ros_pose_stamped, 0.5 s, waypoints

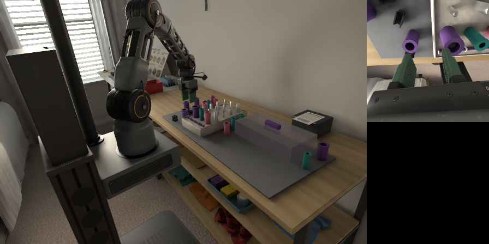R 442 181 139, 1 -1 -100, 3 -100 1, 48. Base. Camera -175 -673 510, 50 75 -43, 81 -59 -8
pose: {position: {x: 0.4417, y: 0.1807, z: 0.1386}, orientation: {x: 1.000, y: 0.015, z: 0.003, w: 0.004}}
gripper: {position: 0.0478}
base: {forward: 0.0000, left: 0.0000, turn_left: 0.000}

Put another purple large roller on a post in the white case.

pose: {position: {x: 0.4377, y: 0.2228, z: 0.0871}, orientation: {x: 1.000, y: 0.013, z: -0.001, w: 0.002}}
